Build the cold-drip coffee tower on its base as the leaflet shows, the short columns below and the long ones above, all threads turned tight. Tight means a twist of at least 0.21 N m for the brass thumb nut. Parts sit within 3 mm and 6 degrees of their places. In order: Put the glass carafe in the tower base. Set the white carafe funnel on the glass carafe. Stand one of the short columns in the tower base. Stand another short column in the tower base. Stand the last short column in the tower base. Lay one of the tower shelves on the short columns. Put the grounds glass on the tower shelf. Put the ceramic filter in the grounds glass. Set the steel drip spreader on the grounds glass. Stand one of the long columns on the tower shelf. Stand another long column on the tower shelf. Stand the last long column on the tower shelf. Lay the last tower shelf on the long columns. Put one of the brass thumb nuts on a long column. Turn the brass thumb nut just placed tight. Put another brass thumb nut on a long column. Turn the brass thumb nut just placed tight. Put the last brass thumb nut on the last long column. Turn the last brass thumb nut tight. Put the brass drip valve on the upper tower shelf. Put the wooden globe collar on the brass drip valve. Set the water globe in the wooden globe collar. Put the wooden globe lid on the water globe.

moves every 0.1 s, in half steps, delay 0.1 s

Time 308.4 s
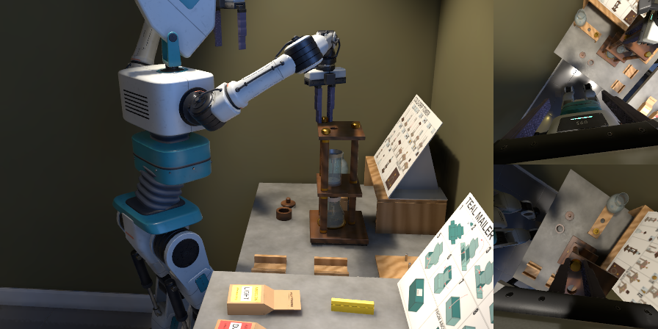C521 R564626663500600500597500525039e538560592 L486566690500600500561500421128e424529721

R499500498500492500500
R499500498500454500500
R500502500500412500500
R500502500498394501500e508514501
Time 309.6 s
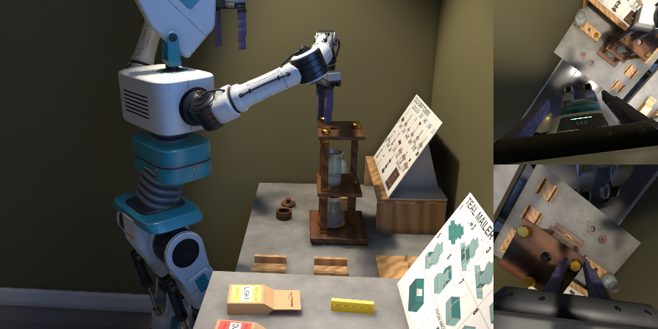C521 R564627663500600500447500585039e543568591 L486566690500600500561500421128e424529721

R502500499500392500500e504510499
R502500499500392500500
R500500500500390500500
R500500500500390500500e504510502
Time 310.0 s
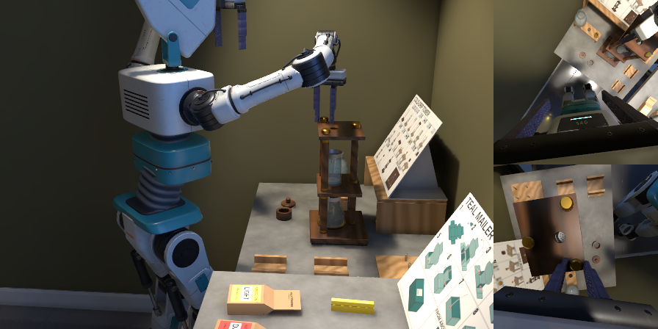C521 R564627662500600500402500519039e544571591 L486566690500600500561500421128e424529721

R500500500500390500500
R500500500499390498500
R500500500499392498500e503508500
R500500500500392500500
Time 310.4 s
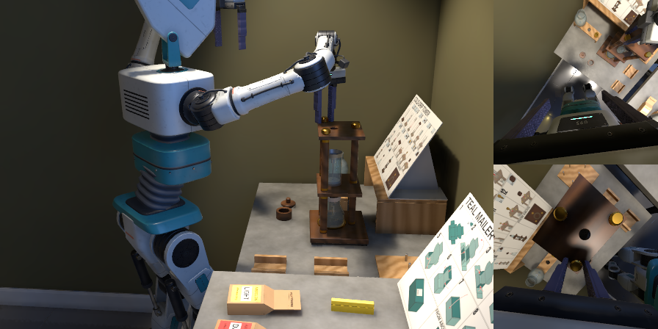C521 R564627662500600500420500440039e545573591 L486566690500600500561500421128e424529721

R500500500500390500500e503508500
R500500500500390500500
R498500501500398500500
R500502500500438500500e500502497
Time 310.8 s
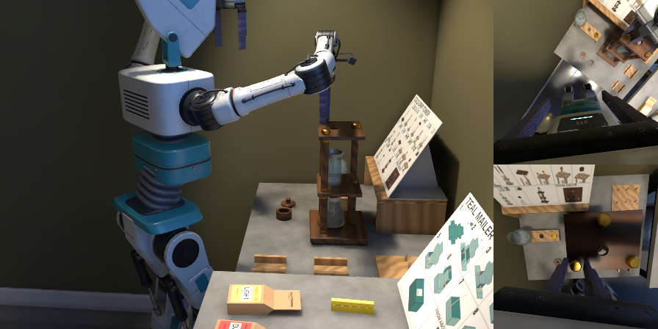C521 R564626663500600500489500401039e546576592 L486566690500600500561500421128e424529721

R502500499500478500500
hold
R500500500500500500477
hold
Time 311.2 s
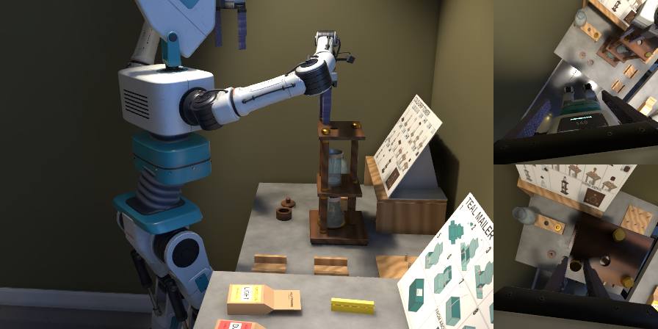C521 R564627662500600500508500400039e545575591 L486566690500600500561500421128e424529721

hold
hold
hold
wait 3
R500500500500546500500
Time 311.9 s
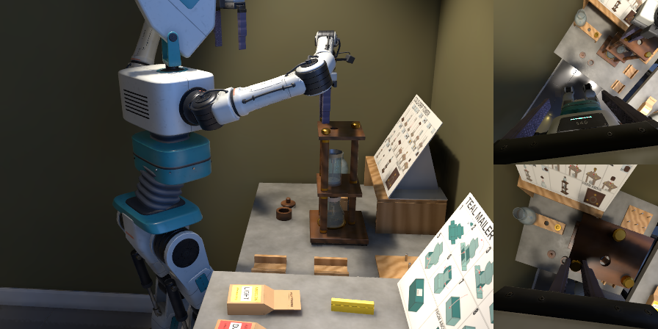C521 R564627662500600500508500400027e545575591 L486566690500600500561500421128e424529721

R500500500500592500500
R500500500500608500500e496490498
R500500500500610500500
R498500501500610500500
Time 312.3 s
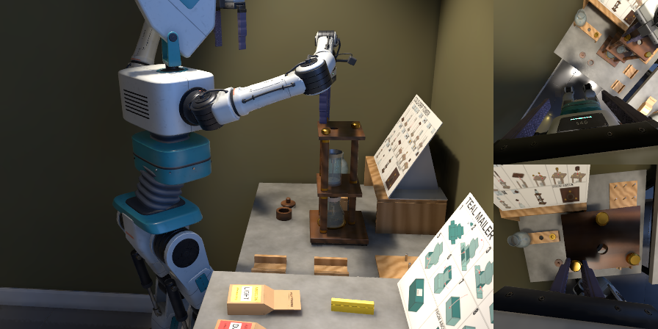C521 R564627662500600500446500416027e545574591 L486566690500600500561500421128e424529721

R498500501500610500500e494486499
R498500501500608500500
R500500503500608500500
R500500503500610500500e494486499
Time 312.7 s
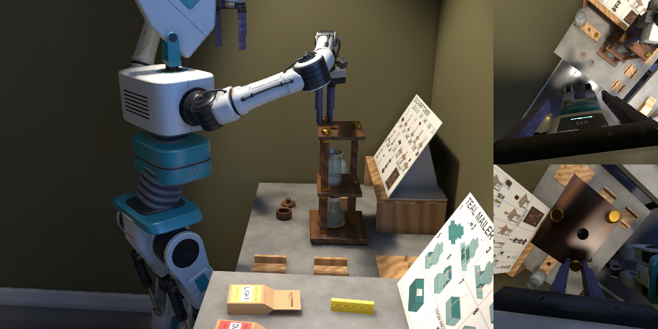C521 R564627662500600500402500482027e544572591 L486566690500600500561500421128e424529721

R500500503500610500500
R500500503500610500500
R501500502500610500500e495486504
R501500502500608500500
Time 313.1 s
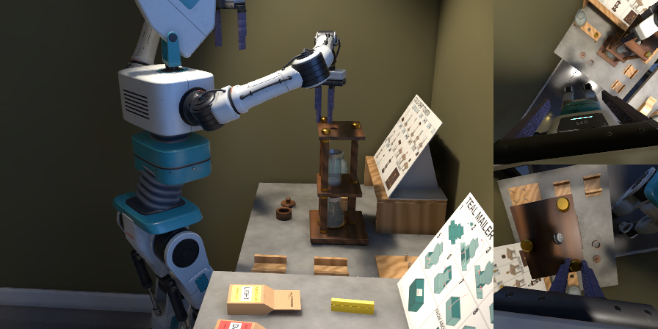C521 R563627662500600500420500561027e543569591 L486566690500600500561500421128e424529721

R501500502500608500500
R501500502500610500500e494486502
R501500502500610500500
R501500502500610500500e491482502
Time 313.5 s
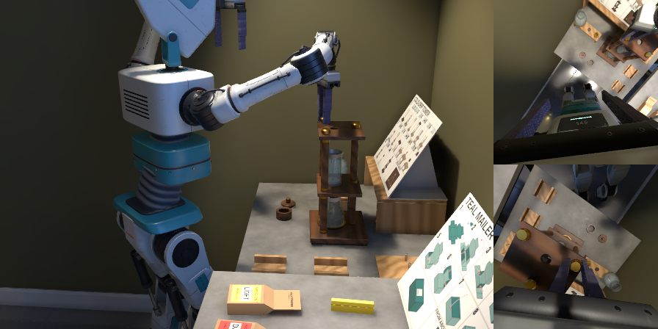C521 R563627662500600500490500600027e542566591 L486566690500600500561500421128e424529721

R501500502500610500500
R501500502500610500500
R501500502500610500500e491482505
R501500502500608500500
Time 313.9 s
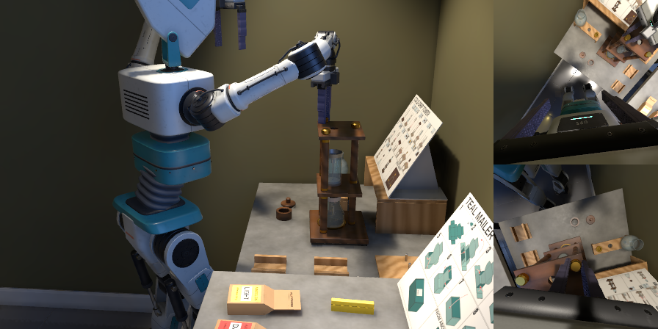C521 R563627663500600500567500575027e540563591 L486566690500600500561500421128e424529721

R503500500500602500512
R503500500500564500500
hold
hold
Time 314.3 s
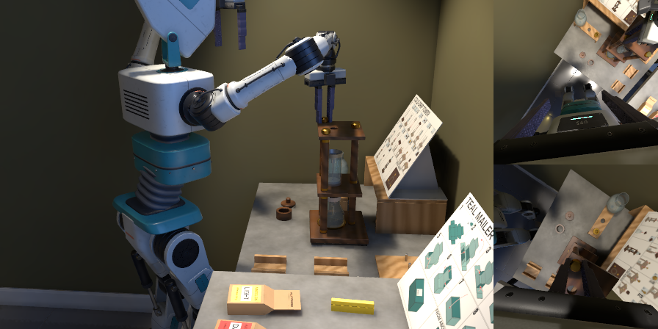C521 R563627663500600500597500525027e539561591 L485566690500600500561500421128e424529721

R500500500500500500500
hold
R500500500500492500500
R500500500500454500500e501502502
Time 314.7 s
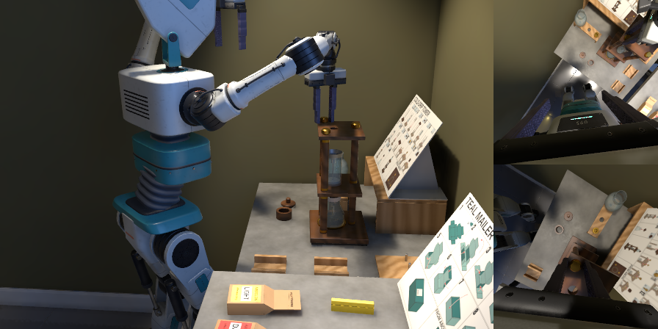C521 R564627663500600500597500525039e539561591 L486566690500600500561500421128e424529721

R500500500500412500500
R500500500500394500500
R502500499500392500500e508514501
R499500498499390498500
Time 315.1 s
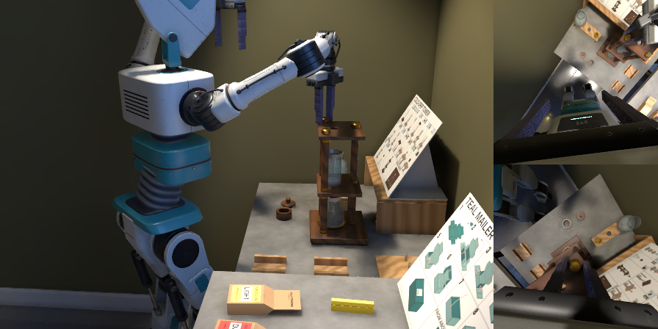C521 R564627663500600500563500578039e540564591 L486566690500600500561500421128e424529720

R499500498499390498500
R500502500500390500500e507514499
R502500499498392501500
R500500500500392500500
